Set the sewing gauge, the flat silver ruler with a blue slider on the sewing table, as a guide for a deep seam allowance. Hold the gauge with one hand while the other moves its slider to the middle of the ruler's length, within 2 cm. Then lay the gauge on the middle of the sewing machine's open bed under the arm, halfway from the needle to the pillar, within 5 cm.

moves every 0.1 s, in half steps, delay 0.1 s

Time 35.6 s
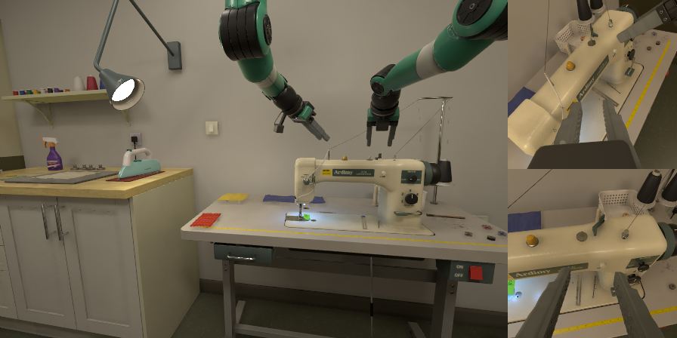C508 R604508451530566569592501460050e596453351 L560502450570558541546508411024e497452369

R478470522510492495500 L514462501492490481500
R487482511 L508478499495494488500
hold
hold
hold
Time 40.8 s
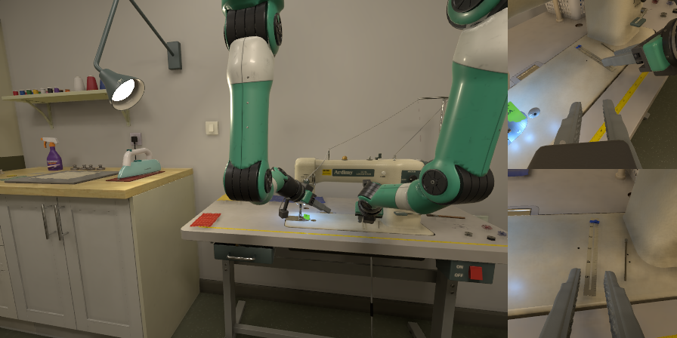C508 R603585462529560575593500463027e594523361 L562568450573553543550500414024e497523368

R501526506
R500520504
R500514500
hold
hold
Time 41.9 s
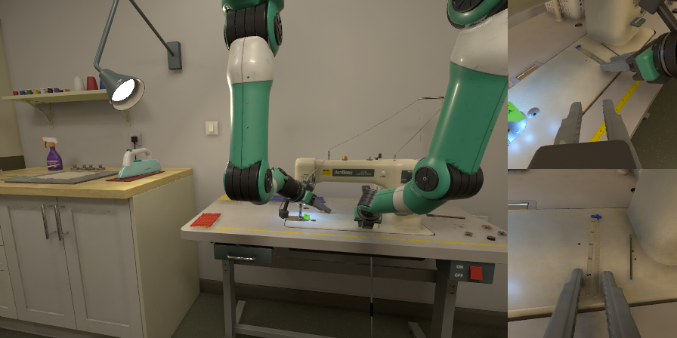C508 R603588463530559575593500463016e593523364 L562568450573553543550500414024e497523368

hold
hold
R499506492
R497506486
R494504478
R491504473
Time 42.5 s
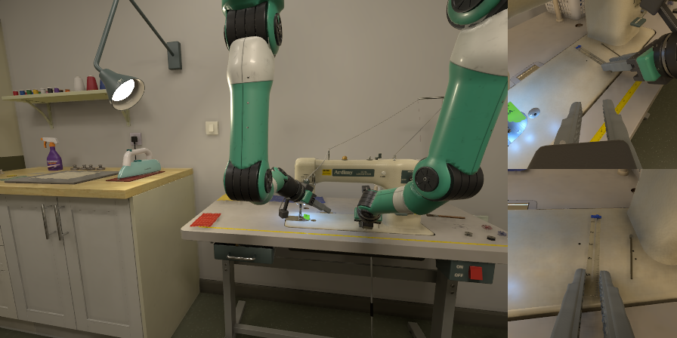C508 R603588462530558575593500463016e593523363 L562568450573553543550500414024e497523368

R489504469
R489504467
R489504467
R489504471
R492504479498502500506
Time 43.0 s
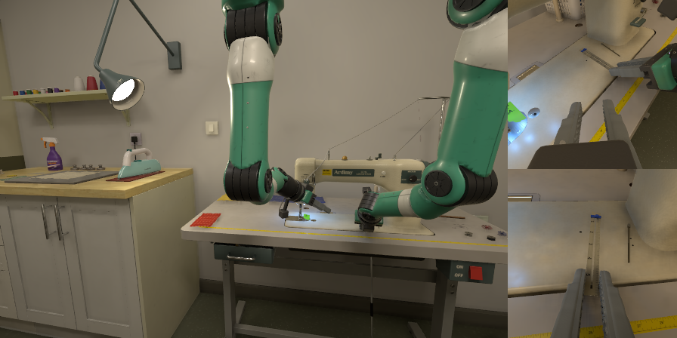C508 R600588456530559575593500463016e594524357 L562568450573553542550500414024e497523368

hold
hold
hold
R500502498
R500504500
R500506500
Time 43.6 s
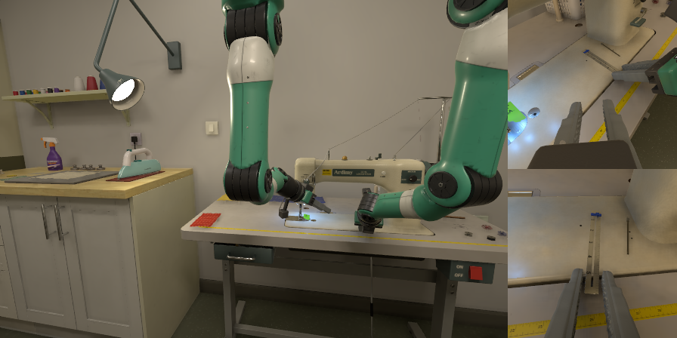C508 R600589455530559575593500462022e594524356 L562568450573553543550500414024e497523368

hold
R500502500
hold
hold
R500502500500500500478
hold
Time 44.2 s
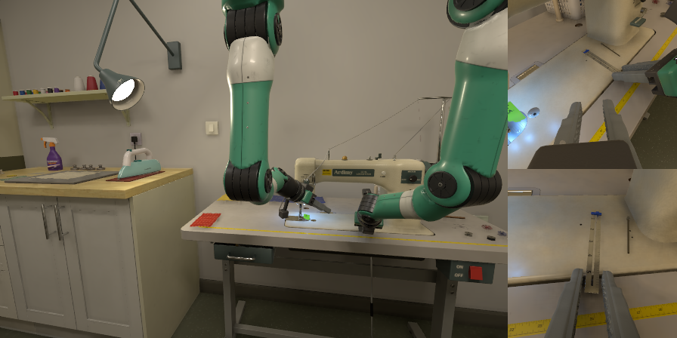C508 R600589455530559575593500463020e594524356 L562568450573553543550500414024e497523368

hold
hold
R500496498 L504502502
R500486496 L512504503500502500500
R497478484498496500500 L527508508500504500500
R493472467500488500500 L543510512500508502500
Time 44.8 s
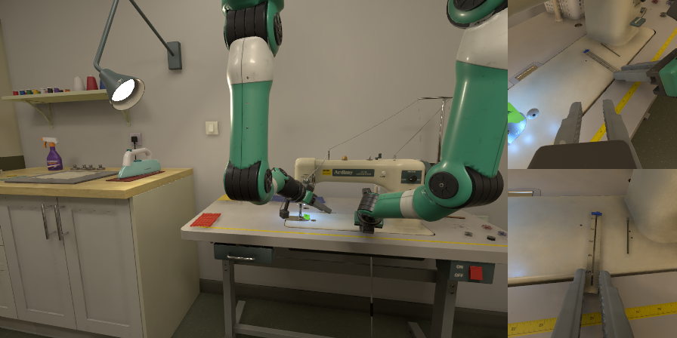C508 R600587454530559575593500463015e595524355 L563568451574553542550500413024e497523369

R489474441500476500500 L566516518500510502500
R486482417500466500500 L586522522500512502500
R485488407500460500500 L601526527498514502500
R486492409500460500500 L605528528498516502500
R487494425502466502500 L599526529498516504500
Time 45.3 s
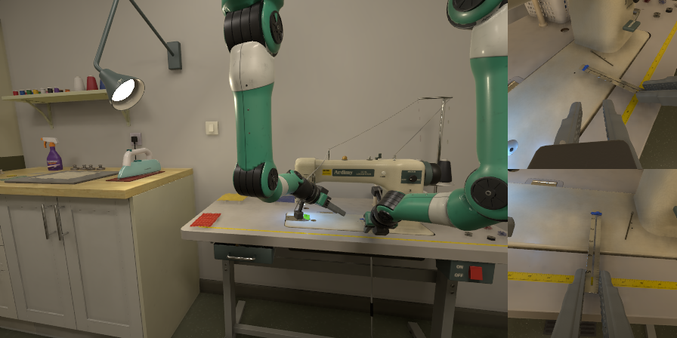C508 R597584438512560579599500485015e599522334 L581573456577554535542500409024e503524384

R491496447502476500500 L587522524498514504500
R495496468502486500500 L568518520498510502500
R497498484 L547512514500506502500
L527508510500504502500
hold
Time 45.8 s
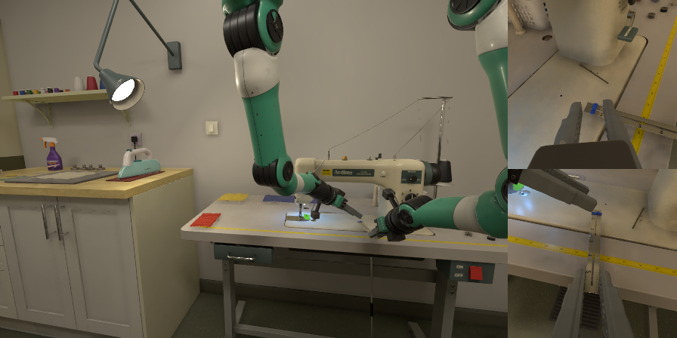C508 R596583430504559580600500496015e598520326 L595577460578556529535500406024e512522396

hold
L500500500
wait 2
L506504501
L512510503
L521516506
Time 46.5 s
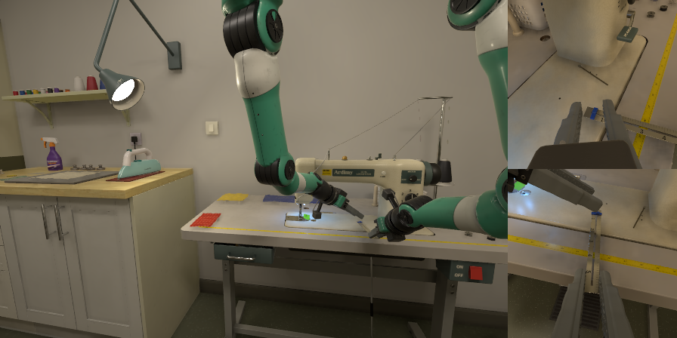C508 R595583430503560580600500496015e598520326 L596577460578556529534500406024e513521397

L525522506
L518522504
L510522499
L503514490
L500508480
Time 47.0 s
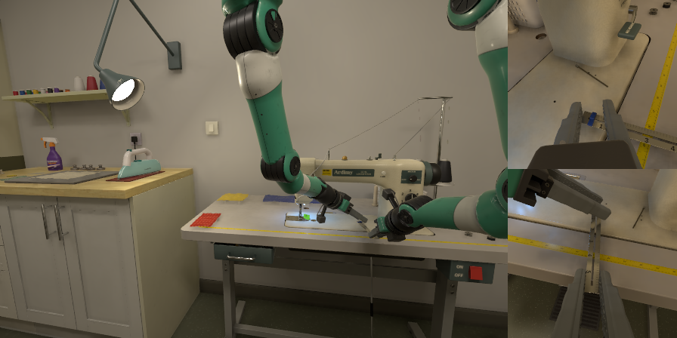C508 R596583430503560580600500496015e598520326 L599581461578556529534500406024e517520401

L499502466
L498500458
L498500452
L497500450
L497500450
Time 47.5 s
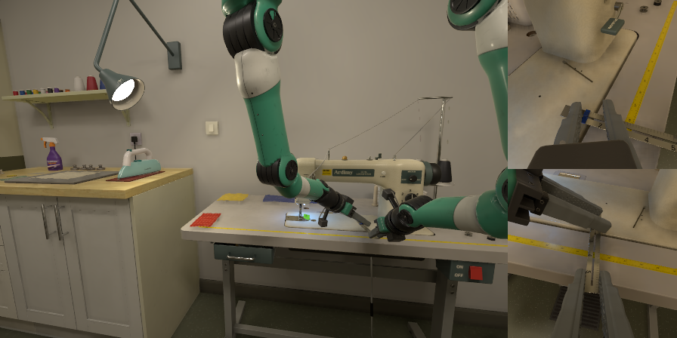C508 R596583430503560580600500496015e598520326 L599582453578556529534500406024e514521395

L497498450
L498498458
L499500466
L500500480500500498500
hold
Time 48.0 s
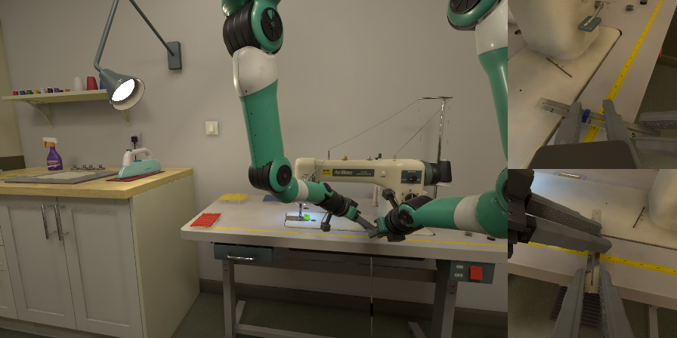C508 R595583430503560580600500496015e598520326 L599582444578556529535500406024e509523388

hold
L500500498
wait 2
L500490502
L496480502
L476468502500496500500
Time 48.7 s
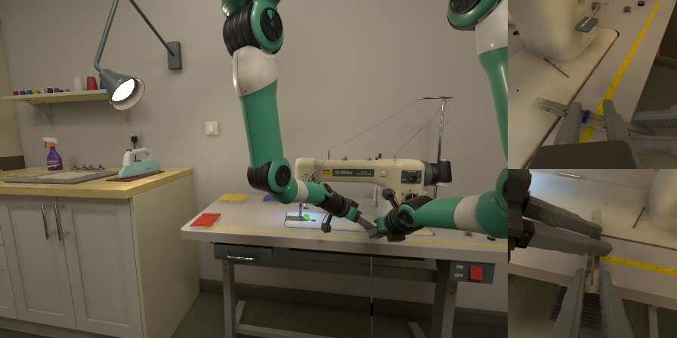C508 R596583430503560580600500496015e598520326 L599581443578555529534500406024e508523388

R500500502 L450462501500492500500
R497500508 L413466496500486500500
R494500521500502500500 L385472493502480498500
R486502541 L367480490502476498500
R478502564498506500500 L361480491502476496500
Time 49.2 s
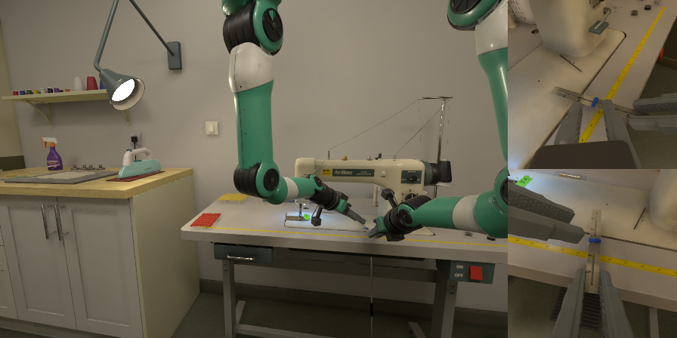C508 R595583432504560580600500495015e598521329 L584574443576555535542500409024e496524375

R470504589498508500500 L361482491502476496500
R464502608498510500500 L363482491502476498500
R460502616498508500500 L375484491502478498500
R460502614498508500500 L391486492502480498500
R465504600498508500500 L421490495502484498500
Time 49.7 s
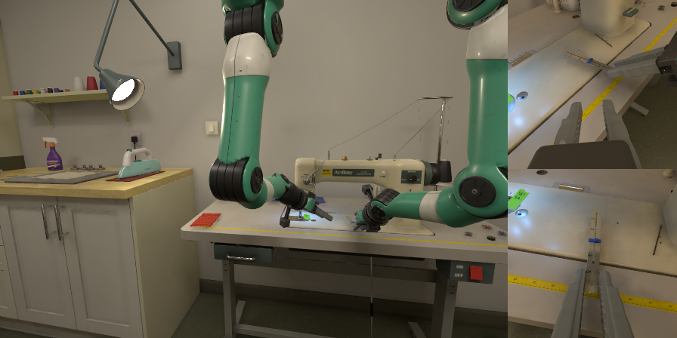C508 R588584452508560579599500490015e596524351 L555571441570554548557500418024e494519355

R473506579498506500500 L447492497
R481512554498504500500 L472496499
R489516533
R495520516
R499520508
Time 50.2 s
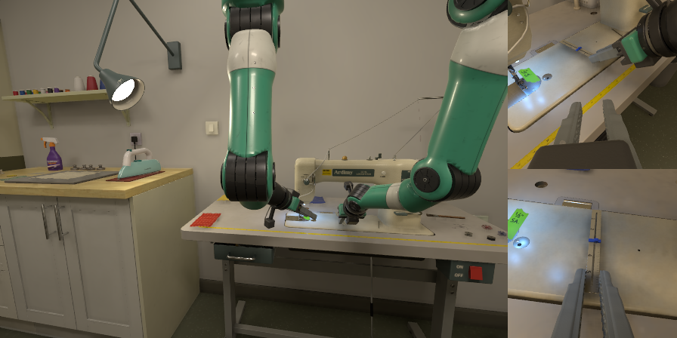C508 R583586466511561578599500486015e591522365 L546569440567553552561500421024e498518351

hold
hold
R500502500
hold
hold
R500502500500500500517
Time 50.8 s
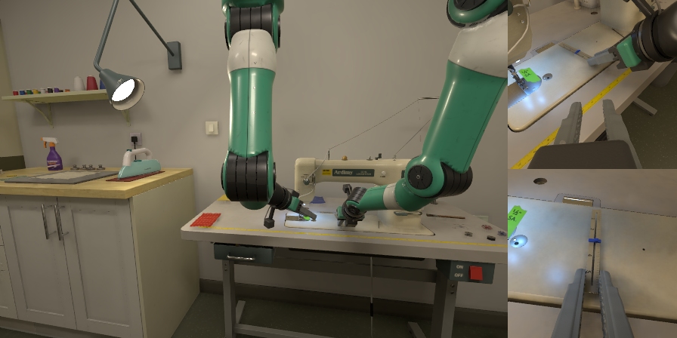C508 R583588467511561578599500486015e591522366 L546569440567553552561500421024e498518351

hold
hold
hold
R506502499498500500513
R504496496500500500500
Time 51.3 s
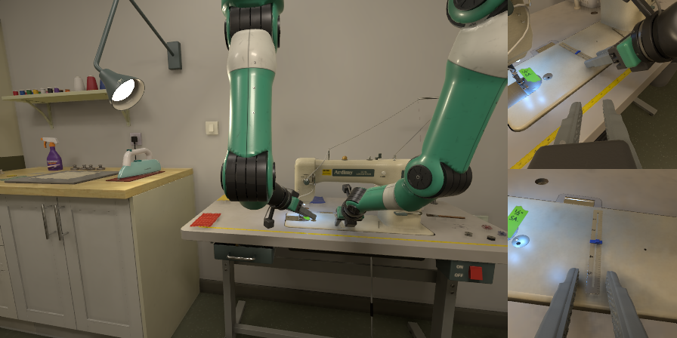C508 R583588467510561579599500487038e591522367 L546569440567553552561500421024e498518351

R503488490
R500474478502500500500
R495462466504500500500
R493452448502500500500
R492448436498500500500
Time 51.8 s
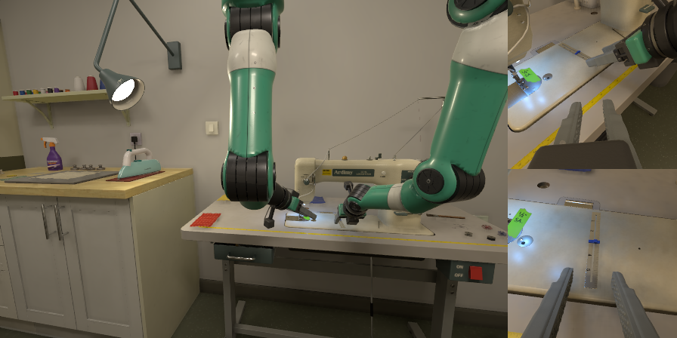C508 R583583462511560579599500486044e593523359 L546569440567553552561500421024e498518351

R490448435
R493456442496500500500
R494468458
R497478472
R499488484
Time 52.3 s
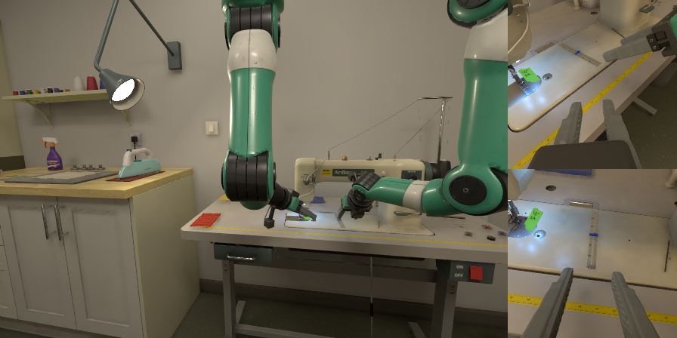C508 R581574451510562578599500486044e597524347 L546569440567553552561500421024e498518351

R499494494
hold
hold
hold
hold
